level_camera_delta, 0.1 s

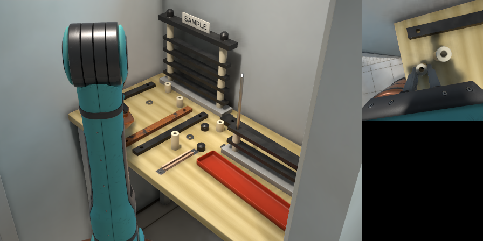R -265 922 1323, -25 93 27, 73 0 68, 24. Camera 945, 0 57 82, 100 0 0

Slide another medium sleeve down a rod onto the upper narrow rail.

R508480497500500500477
